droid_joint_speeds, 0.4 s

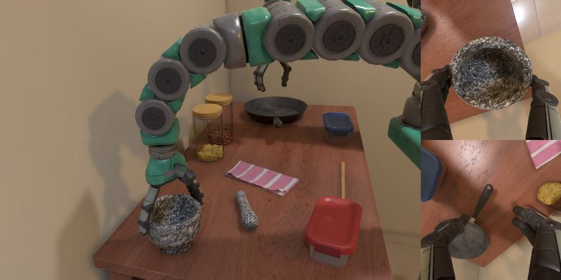R joints 12 6 1 25 -3 21 -41, 532 -324 221, 0 0 -100, 87 49 0, 75, tips 0 -47 146, 12 45 146, -12 45 147. L joints -17 21 12 8 -11 27 -135, 784 226 85, 0 0 -100, 64 76 0, 126, tips 0 73 145, 12 -71 146, -12 -75 145. Camera 607 798 520, 13 -90 -41, -99 -11 -6

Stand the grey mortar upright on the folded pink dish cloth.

[0.00, 0.00, 0.00, 0.00, 0.00, 0.00, 0.00, 0.40, 0.000, 0.000, 0.000, 0.000, 0.000, 0.000, 0.000, 0.000, 0.000, 0.00, 0.00, 0.00, 0.00, 0.00, 0.00, 0.00, 0.23, 0.000, -0.041, 0.011, 0.000, 0.049, 0.009, 0.000, 0.049, 0.009]
